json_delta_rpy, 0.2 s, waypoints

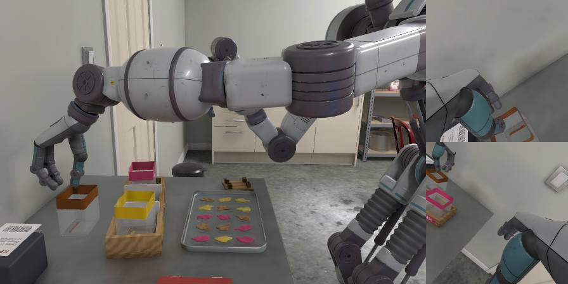R 668 -190 209, 0 0 -100, 100 0 0, 119, tips 21 -14 152, 30 130 154, 6 130 155. L 985 220 125, -2 0 -100, -99 16 2, 22, tips 21 -36 153, 30 -79 154, 5 -79 155. Base. Camera 713 1006 418, -10 -96 -26, -99 10 0

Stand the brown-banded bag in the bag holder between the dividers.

{"right": {"position": {"x": -0.7, "y": 0.9, "z": 0.8}, "rotation": {"roll": 0.1, "pitch": -0.1, "yaw": 0.0}}, "left": {"position": {"x": 3.3, "y": -0.5, "z": -5.0}, "rotation": {"roll": 0.1, "pitch": -0.6, "yaw": 0.1}, "thumb": {"thumb_x": 0.8, "thumb_y": 0.2, "thumb_z": -0.8}, "middle": {"middle_x": 0.0, "middle_y": -0.1, "middle_z": 0.0}}, "base": {"forward": 0.0, "left": -0.1, "turn_left": 0.0}}
